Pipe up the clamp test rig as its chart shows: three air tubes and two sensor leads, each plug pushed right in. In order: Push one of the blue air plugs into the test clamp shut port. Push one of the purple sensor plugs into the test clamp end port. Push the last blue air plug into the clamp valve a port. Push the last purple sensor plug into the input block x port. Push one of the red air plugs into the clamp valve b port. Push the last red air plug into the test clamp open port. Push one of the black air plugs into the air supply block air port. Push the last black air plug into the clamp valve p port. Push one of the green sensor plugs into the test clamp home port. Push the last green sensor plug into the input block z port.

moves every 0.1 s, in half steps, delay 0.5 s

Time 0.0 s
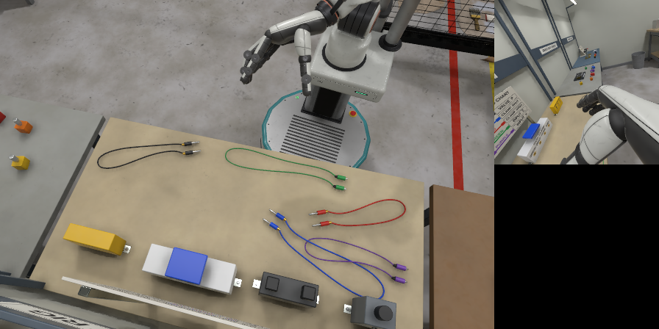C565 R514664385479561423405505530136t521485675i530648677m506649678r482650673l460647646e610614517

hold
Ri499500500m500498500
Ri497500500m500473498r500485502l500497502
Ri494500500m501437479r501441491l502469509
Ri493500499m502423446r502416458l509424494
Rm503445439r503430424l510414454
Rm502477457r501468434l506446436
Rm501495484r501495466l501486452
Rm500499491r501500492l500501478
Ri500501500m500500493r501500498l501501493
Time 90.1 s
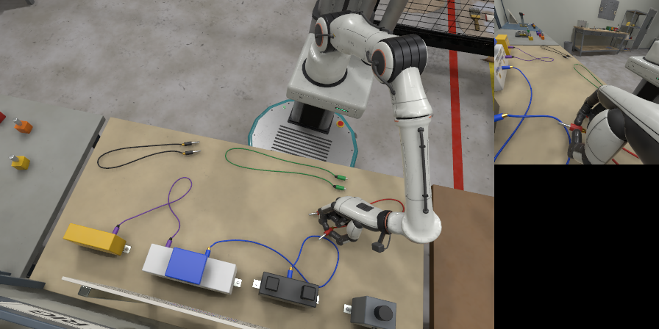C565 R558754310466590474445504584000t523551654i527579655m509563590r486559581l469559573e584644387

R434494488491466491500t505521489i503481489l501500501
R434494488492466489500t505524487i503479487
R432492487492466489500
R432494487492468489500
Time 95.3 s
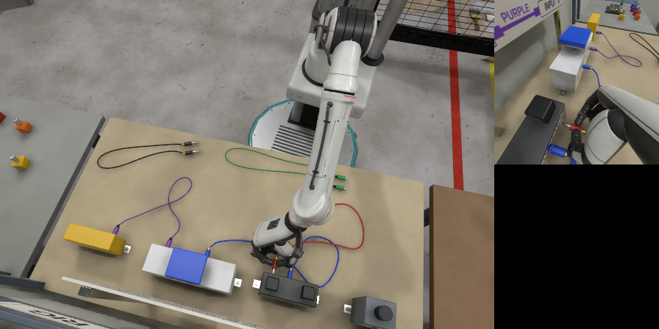C565 R516756285519586452410534525000t524551654i526580656m509564587r486562578l468560571e554632395

R500498496t502499500i501500500r500500499l500500499
R505502512500496500500t501499500i500501500l500500499
R508502520t501498500i500502500l500501500
R508502524500496500500t500498500i499502500l500500501
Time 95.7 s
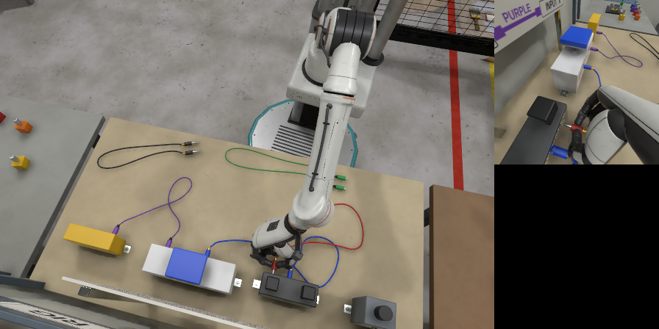C565 R516756284519586452410534526000t522552653i526580656m509565588r486562579l469559571e554633394

R506502523497496501500t500495500i499506500m500499502r500499502l501499502
R503500515t501495501i499507500m500498509r500499505l501498503
Rt501497501i499505500m500497510r500497510l501497508
Rm500498511r500498506l501498505
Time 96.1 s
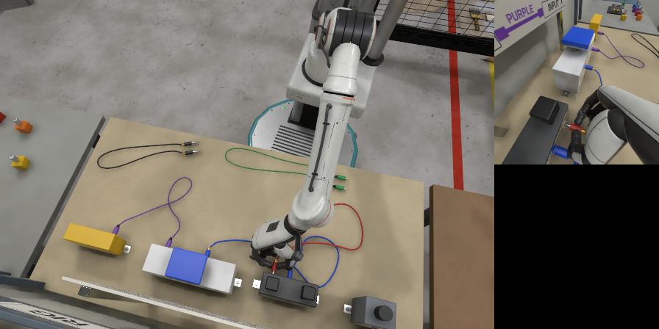C565 R516756284520586452409534524002t523550654i526581656m509565588r486561578l468559571e554633394

Rt500506500i500497500m500500509r500498510l501498510
Rt500507500i500496500
Rt500505500i500496500
Rt500502500i500495500
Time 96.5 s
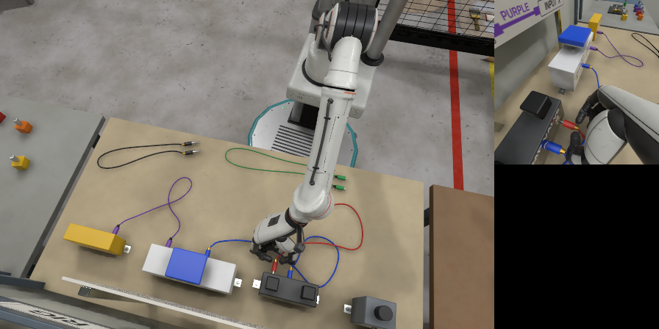C565 R517756287520585452409534522009t524545654i525588656m509563594r486560582l469558574e554630397

Rt500501500
Rt500502500i501495500
Rt500503500i501495500
Rt500504500i501495500
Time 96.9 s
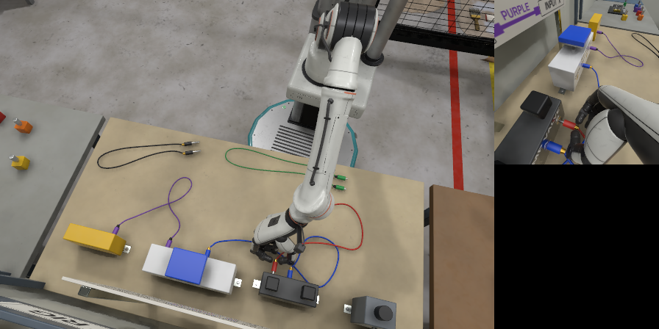C565 R518756287520585452409534522003t524550655i525586656m509562604r486557593l469555584e554630397

Rt501503498i501496498l501500499
Rt502511495i502489494m500500496r500500496l501501496
Rt502517491i503483490
Rt502519490i503481489m500500495r500500496l501501496
